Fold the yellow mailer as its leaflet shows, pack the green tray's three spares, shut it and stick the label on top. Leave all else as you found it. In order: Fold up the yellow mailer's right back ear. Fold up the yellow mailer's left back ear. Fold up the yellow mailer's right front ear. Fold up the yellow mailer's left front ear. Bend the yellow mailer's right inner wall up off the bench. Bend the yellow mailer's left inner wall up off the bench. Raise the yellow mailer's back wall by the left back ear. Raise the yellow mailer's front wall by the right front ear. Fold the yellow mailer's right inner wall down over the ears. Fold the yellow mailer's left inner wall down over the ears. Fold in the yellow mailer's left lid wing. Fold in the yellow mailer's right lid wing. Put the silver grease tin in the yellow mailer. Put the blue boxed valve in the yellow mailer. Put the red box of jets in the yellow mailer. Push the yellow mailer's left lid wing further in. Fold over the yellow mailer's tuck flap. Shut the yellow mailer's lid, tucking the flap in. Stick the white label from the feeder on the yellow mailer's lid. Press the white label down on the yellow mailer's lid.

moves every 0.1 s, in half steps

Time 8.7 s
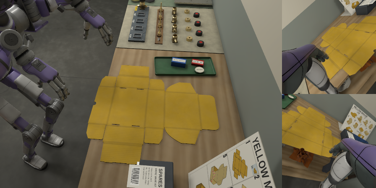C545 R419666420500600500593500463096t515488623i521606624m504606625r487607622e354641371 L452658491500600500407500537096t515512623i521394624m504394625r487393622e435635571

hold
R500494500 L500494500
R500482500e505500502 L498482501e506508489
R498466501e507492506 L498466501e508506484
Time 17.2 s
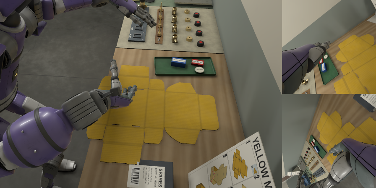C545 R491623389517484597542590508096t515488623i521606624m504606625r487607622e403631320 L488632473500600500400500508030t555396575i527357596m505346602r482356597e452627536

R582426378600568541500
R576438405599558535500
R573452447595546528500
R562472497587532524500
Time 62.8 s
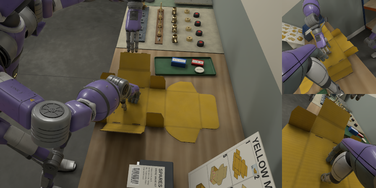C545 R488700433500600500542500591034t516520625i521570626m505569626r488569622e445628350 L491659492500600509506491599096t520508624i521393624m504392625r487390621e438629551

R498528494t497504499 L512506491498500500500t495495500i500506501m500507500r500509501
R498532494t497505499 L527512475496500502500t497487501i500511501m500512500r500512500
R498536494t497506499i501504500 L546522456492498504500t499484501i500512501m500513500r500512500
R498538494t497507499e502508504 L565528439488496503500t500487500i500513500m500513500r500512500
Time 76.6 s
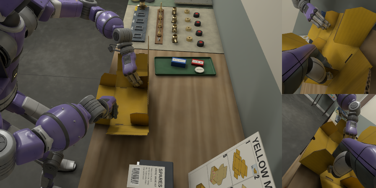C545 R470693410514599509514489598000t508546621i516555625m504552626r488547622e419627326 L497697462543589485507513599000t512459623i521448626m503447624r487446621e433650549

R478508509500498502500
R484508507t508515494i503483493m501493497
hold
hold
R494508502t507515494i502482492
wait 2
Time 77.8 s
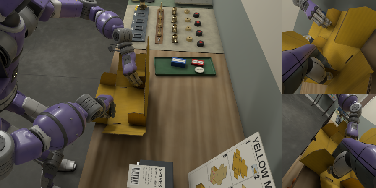C545 R468692411514599509515489598000t508544621i516557626m504553627r488547622e418626325 L497697462543589485508513599000t512460623i521449626m503447625r487445621e433650549

R502480502488498493500t500498500i499502499m500503500r500503500e508476502
R504476502486500491500t501493501i499505499m500508500r500507500
R504478502486500491500t504486502i501510500m500514499r500515500
R504486500t505486503i503508501
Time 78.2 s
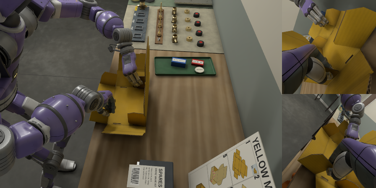C545 R468688411519598501514496599005t509539622i516560625m503558626r488552621e420622326 L497697462543589485508513599000t512459623i521449626m503447625r487445622e433650549

Rt505490502m501507499r500508500
Rt503496501i503500500m501501499r500506500
Ri503499500
Rm500499500
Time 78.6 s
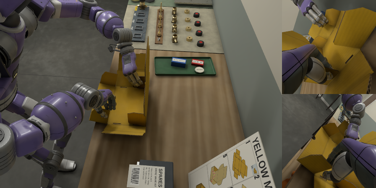C545 R468687411521598499513498599024t514528624i520566625m504567625r488566621e420622326 L497697462543589485508513599000t512459623i521449626m503447625r487445622e433650549

Ri501500500
R500502500t501504501i500494500m500496501r500495500
R494502500500502498500m500495500r500495500
R492502500t501504500i500494500m500495500
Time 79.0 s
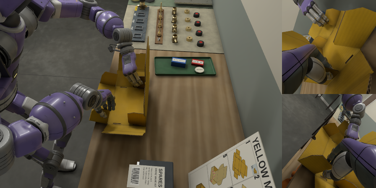C545 R467687410522598499514498599017t515531625i521561626m504563626r488563622e419622326 L497697462543589485508513599000t512459623i521449626m503447625r487445622e433650549

Rt500506500i500494500m500494500r500495500
Rt500506500i500494500m500495500r500495500
R502502500i500494500m500495500r500495500
Rt500505500i500493500m500494500r500495500
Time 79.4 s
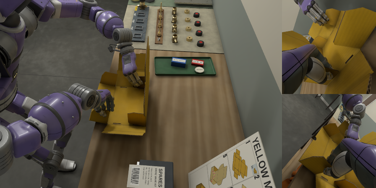C545 R467687410522598499514498599005t515537625i521555626m504557626r488557622e419622326 L497697462543589485508513599000t512459623i521449626m503447625r487445622e433650549

Rt500506500m500495500r500495500
Rt500506500m500494500r500495500
Rt501507498i500495498m500498499r500492500
R504506500t502517493i499489496m500496497
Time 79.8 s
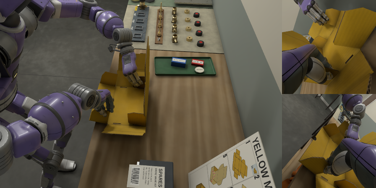C545 R467687410522598499514498599000t515538625i521552626m504554626r488550622e419622326 L497697462543589485508513599000t512459623i521449626m503447625r487445622e433650549

R506510500500500504500t504527487i498484493m500493495
R508512498500500508500t504528486i498483492m500492495
R512512497499500512500t504528487i499481491m501490495
R516512497501500514500t506527487
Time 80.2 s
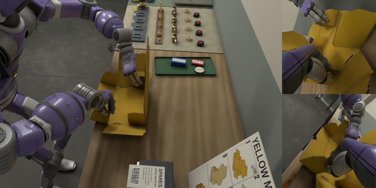C545 R468688411516599499514498599000t515541624i522551626m504555625r488547622e420622327 L497697462543589485508513599000t512459623i521449626m503447625r487445622e433650549

R516512495501500516500
R516514495501500518500i496482492
R518514495503500520500
R518514493503500520500
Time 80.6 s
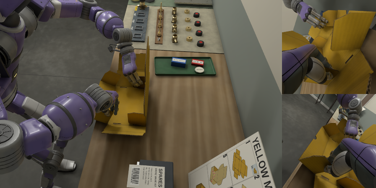C545 R471688410503600502515498599000t515541624i523552626m505555625r488547622e424623329 L497697462543589485508513599000t512459623i521449626m503447625r487445622e433650549

R518516495503500520500
R520518495503500520500
R524520493505500522500t504526488i496480491m500489495e525510519
R530522491505500520500
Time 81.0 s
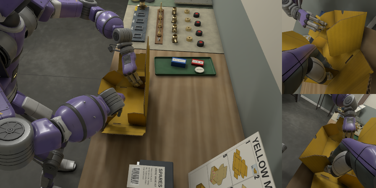C545 R474688409490599505515497599000t515541624i523552626m505555626r488547622e428624332 L497697462543589485508513599000t512459623i521449626m503447625r487445622e433650549

R537528490507500514500
R539534490508502508500
R537540490508502502500
R530544493506500498500
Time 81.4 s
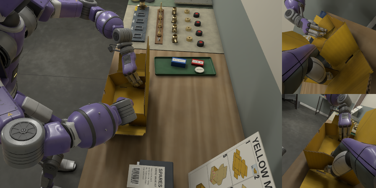C545 R481694408482598511515491598000t515541624i521552626m504555626r488547622e432629336 L497697462543589485508513599000t512459623i521449626m503447625r487445622e433650549

R526546493502502496500r500496498
R520538495
R512528493
Rr502493497
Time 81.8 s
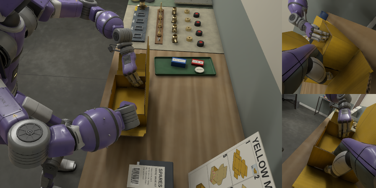C545 R483698408484598512515490598000t515541624i521552626m504555626r486549622e434633338 L497697462543589485508513599000t512459623i521449626m503447625r487445622e433650549

R506512492
hold
L500520502508496502500
L500518500518492501500
L500514496526488499500
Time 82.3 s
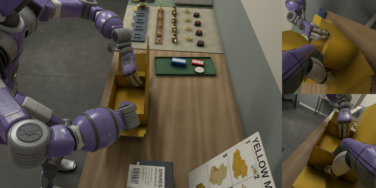C545 R483698408484598512515490598000t515541624i521552626m504555626r487549623e434633338 L497697462544589491505508600000t512459623i521449626m503447625r487445622e434649548

L500512494530484497500
L502508492532482495500
Rt503525488m501488493r502492496 L502504492532482493500
L502500494532482493500
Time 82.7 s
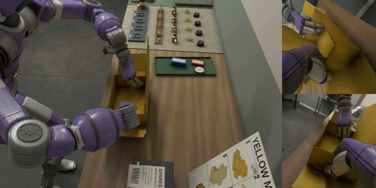C545 R484698408484598512515490598000t515541624i521552626m504555626r487549622e434633338 L497697461547587516493486599000t512461624i521449626m503447624r487446621e440650542

L504498492532482491500
Ri498481491r501494497 L504498494525486489500
L502504500513492485500
L500510504507496482500
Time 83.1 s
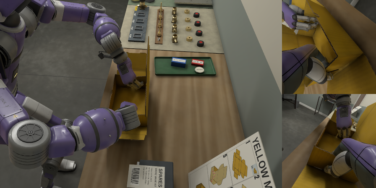C545 R484698408484598512516490598000t515541624i522551626m505555626r488549622e434633338 L497696460551579533483472595000t513461624i522448626m503446625r488447621e445652536

L500512506505498480500
L502512506503498480500e490508508
L502514506503498482500t505470485r500501500
L502514506503498484500
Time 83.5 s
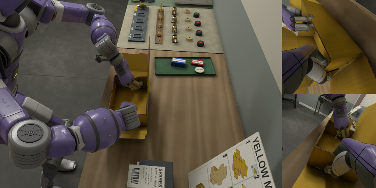C545 R484698408484598512516490598000t515541624i522551626m505555626r488547621e434633338 L497696460560574532480475595000t513461624i522448626m503447625r488447621e443653538

L500516506505498488500t506470486r500503499
hold
hold
R500504496t503519493i498485494m500490495r500499499
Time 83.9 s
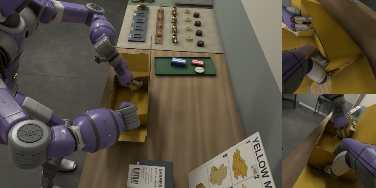C545 R484698408484598512516490598000t515541624i522552626m505555626r488546621e434633337 L497696460561573532479475595000t512461624i522448626m503447625r487448621e443654538

R500496496t501507498i499495498m500497498
R500476498t500499500i499500500m500501500r500501500e498482496
R500452498t500499500i498501500r500501500e496468492
R500428498t500498500i499502500m500502500r500501500
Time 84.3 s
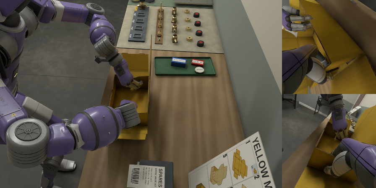C545 R484694408484598512516491598001t515539624i522554627m505557627r488548621e434630337 L497696460561572532479475595000t512461624i522448626m503448625r487449621e442653538

R502410496t500498499i500502499m500502499r500502500
R502404492t500494500i500506500m500504499r500503499
R501414482502498498500t500489500i499513499m500510498r500520501e487462487
R502442456504496496500t500484501i499518500m499513500r500522501
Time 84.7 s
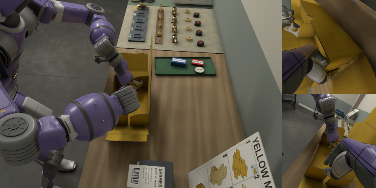C545 R484675405485598512516490598012t515534624i522560626m505562626r488553621e431622334 L497696460561572533479475594000t512461624i522448626m503448625r487449621e443654538

R505464428504496492500t500489501i499512499m499510500 L502518506
R504482408504496490500t500493500i499505499r500508500
R505490400507494488500
R505494396507494488500e463502476
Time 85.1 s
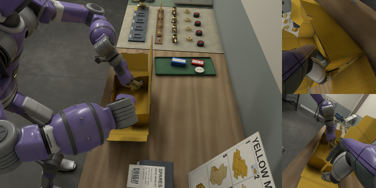C545 R485669387492598516511485598034t515523624i521571625m504572626r488571622e422622328 L497696460561572533479475594000t513461624i522448626m503448625r487449620e443654538

R505496396507494488500r500501500e465500480
R504500404506494490500e475504487
R504510410508494490500
R505538436510496492500
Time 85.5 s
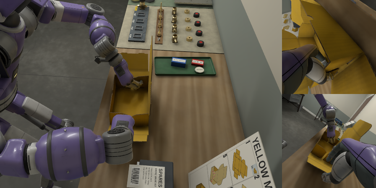C545 R486669366499598522505478597034t515522624i521571625m504572626r488572622e416623324 L497696460561572533479475594000t512461624i522448626m503448625r487449620e443654538

R504562462512498497500
R503568484512500499500
R502556494510500498500
R502534498
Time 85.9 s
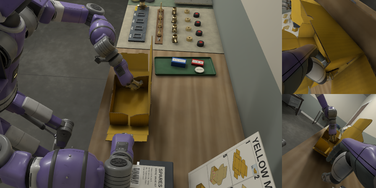C545 R486682361502595531504469595034t515522624i521571625m504572626r488572622e417630325 L497696460561572533479475594000t513461624i522448626m503448625r487449620e443654538

hold
hold
hold
R505512516510500500500
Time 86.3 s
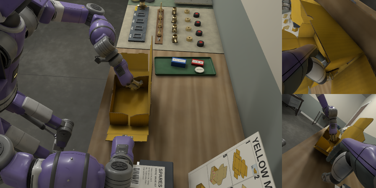C545 R486683361502595531504469595034t515522624i521571625m504572626r488572622e417631325 L497696460561572533479475594000t513461624i522448626m503448625r487449620e443654538

R511524533522498501500
R514530547528496499500
R513528557528496499500e521552525
R509508564524496501500e509550520
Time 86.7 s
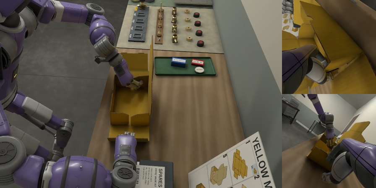C545 R488687369502589546502454589032t515522624i521571625m505568624r488572622e421638329 L497696460561572533479475594000t513461624i522448626m503448624r487449620e442654538

R505486564518498501500m499505501e500536510
R503474564514500501500e494530506
R503470562512500501500e494526506
R503470562512500501500e498526508
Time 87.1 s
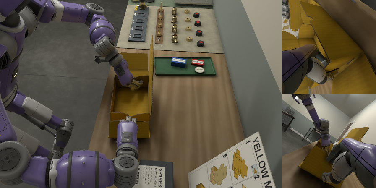C545 R489683382501582557501443582035t515522624i521571625m504573625r488572622e421645331 L497696460561572533478475594000t513461624i522448626m503448624r488449620e442654538

R503472562510500500500e500522508
R503474566508500500500e504512508
R503478564500500500500m500499500
R503488560486500501500
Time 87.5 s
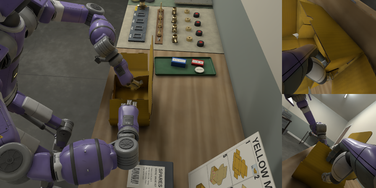C545 R489677396501578562501438578035t515522624i521571625m504573625r488572622e422648333 L497696460561572533478475594000t513461624i522448626m503448624r488450620e442654538

R502496552474500501500
R502502542470500499500
R503508530468500501500i500501501
R503510522468500501500
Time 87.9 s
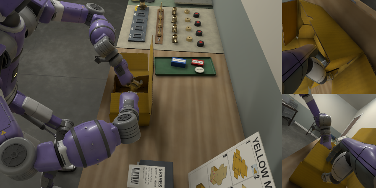C545 R489676406501588547501453588034t515522624i521571625m504572625r488572622e426644334 L497696460561572533478475594000t513461624i522448626m503448624r488450620e443654538

R501510514468500501500
R502510510468500501500i500499500e522470507
R502512510470500501500i500498500e520470507
R504516508470502497500
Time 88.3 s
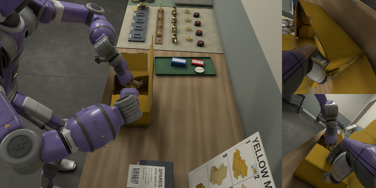C545 R489679408500598522501478598035t515522624i521573626m504572625r488572622e430638336 L497696460561572533478475594000t513461624i522448626m503448624r488450620e443654538

R504522506470502493500i500497499
R506532506473502487500m500499500
R508540506475502481500i500497499
R508542504479502477500
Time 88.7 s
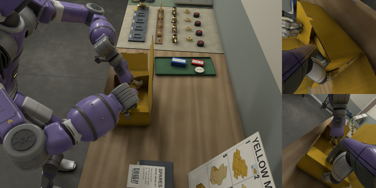C545 R490685409510600502502498600034t515522624i521571625m504571625r488572622e432635337 L497696460561572533478475594000t513461624i522448626m503448624r488450620e443654538

R508538502485502473500
R508532500491500472500
R508530498495500470500
R508526498497502470500i500499500
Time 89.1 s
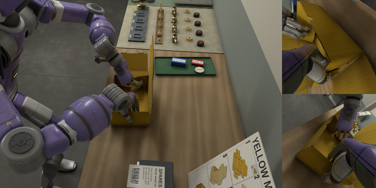C545 R492691409530595494503505600034t515522624i521571625m504571625r488572622e430637335 L497696460561572533478475594000t513461624i522448626m503448624r488450620e443654538

R508524498497500472500i500499501
R508522500497500474500e486506491
R508520498499500478500i500499500
R508518498499500482500
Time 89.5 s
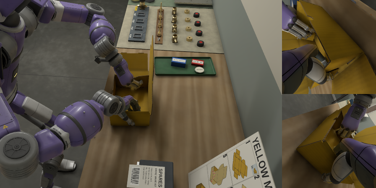C545 R494695409546588493505506600034t515522624i521572626m504571625r488572622e426639333 L497696460561572533478475594000t513461624i522448626m503448624r488450620e443654538

R506516498499500484500
hold
Ri500497500
hold
hold
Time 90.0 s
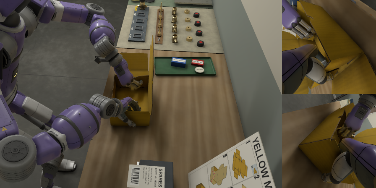C545 R495697409554584493505505600035t515522624i521572626m504571625r488572622e425641332 L497696460561572533478475594000t513461624i522448626m503448624r488450620e443654538

R502502498502500500500t500504500i500499500m500495500r500495500
R504502496
R504502496504498500500t500504500m500498500r500495500
R504502496504496500500t500504500m500500499r500495500
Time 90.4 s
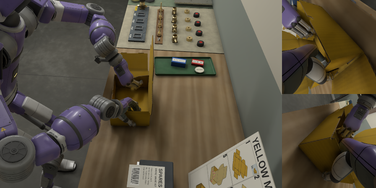C545 R495697409554584495504503600030t515526624i521573626m504570626r488567622e424641332 L497696460561572533478475594000t513461624i522448626m503448624r488450620e443654538

R504502496506496500500r500495500
R504502496506496500500t500504500r500495500
R504502494508494500500t500503500r500500499
R504502492510494500500t500503500r500500499
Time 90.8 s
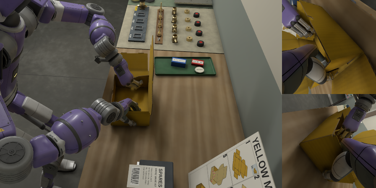C545 R495697409554584501500499600027t515530624i521573626m504570625r488565622e423641331 L497696460561572533478475594000t513461624i522448626m503448624r488450620e443654538

R504500492510494500500t500503500
R504500494510492500500t500503500m501500500r500499500
R506500492512492499500t500503500r500499500
R506498492512492499500t500504499i500494499m500498500
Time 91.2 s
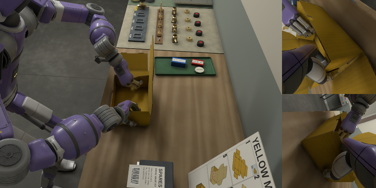C545 R495697408554583512494490599026t515533624i521574626m504572625r488567622e421641330 L497696460561572533478475594000t513461624i522448626m503448624r488450620e443654538

R506498492512492501500t501515494i500487497m500494498r500496499
R506498492512494501500t502526489i499480495m500490497r500494498
R504500492512494499500t503527487i499479494m500489496r500493498
R504498494512492499500t502526489r501493498e492510500
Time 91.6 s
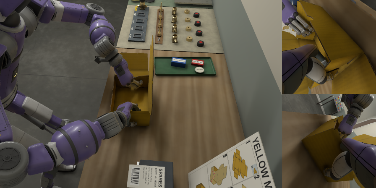C545 R496697407553582521489482598017t516537623i521569625m504568625r487565622e419644330 L497696460561572533478475594000t513461624i522448626m503448624r488450620e443654538

R504498494
Rt502525489
Rr500494498
hold
hold
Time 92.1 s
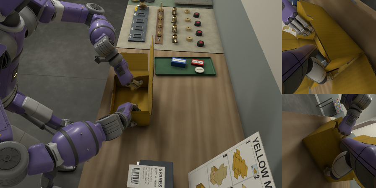C545 R496697407552582522488481597016t516537623i521569625m504567624r487565622e419644330 L497696460561572533478475594000t513461624i522448626m503448624r488450620e443653538

R504498500496504498500t501513495i500491498m500496499r500497499
R504498502490508498500t500499500i500499500m500499500r501500500
R504498504486510497500i500501500m500501500r500501500
R504500506484512497500t500498500i500502500m500502500r500502500
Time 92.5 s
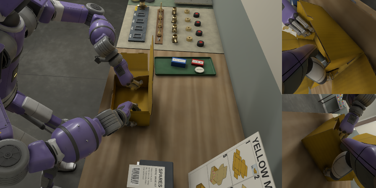C545 R496696407553584514492489599020t516535623i521571626m504569625r488566622e421641330 L497696460561572533478475594000t513461624i522448626m503448624r488450620e443653538

R504502506484512499500r500501500
R502502508484512499500
R502502508482512499500i500498500
R502502508484510501500
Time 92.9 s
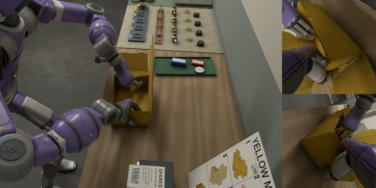C545 R496697408555584498501501600024t516533623i521573626m504570625r488567622e424638331 L497696460561572533478475594000t513461624i522448626m503448624r488450620e443653538

R504502504490506502500t500503499m500499499
R504500502496502500500i499498499
Rt500504499m500499500
Rt500505499
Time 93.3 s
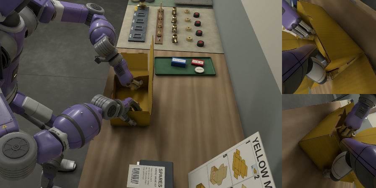C545 R496697408554584493504506600023t517533624i521572625m504570625r488567622e426638332 L497696460561572533478475594000t513461624i522448626m503448624r488450620e443653538

hold
Rt499506499i500498500
Rt499503499r500499500
R502502500502500500500t500511497i500493499m500497500
R502502500502498500500t501519493i500488497m500494498
R502500498504498500500
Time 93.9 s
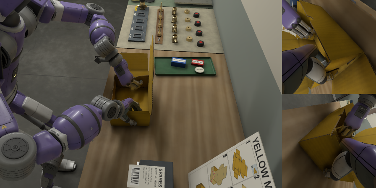C545 R496697408554584494504505600020t516534623i521570625m504568625r488566622e425638332 L497696460561572533478475594000t513461624i522448626m503448624r488450620e443653538

R502500500506496500500t502521492i500488497m500494498r500499500
R500500500506496500500t502522491i500487497m501494498
R500500500506496500500t502524489i499485496m501493498
R500500500508494500500t503525489i499485496m501492498
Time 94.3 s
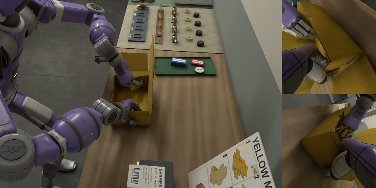C545 R496697408554584500501500600015t516537622i521568625m504567624r488566622e424638331 L497696460561572533478475594000t513461624i522448626m503449624r488450620e443653538

R500498500510492500500t503525489i499485496r500499500e494494494
R500498500512492501500m500492497
R500498500512492501500t503525489i500484495m500491497r500498500
R500498500512492501500
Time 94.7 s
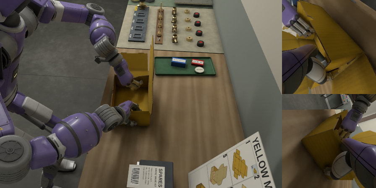C545 R496697407554584509495492600014t516538622i521567625m504566625r488565622e423638330 L497696460561572533478475594000t513461624i522448626m503449624r488450620e443654538

R500498500512492499500r500494498
R500498498512492499500
R500498498512492501500
R500498498512492501500t502518493i499489497m500494498r500497499
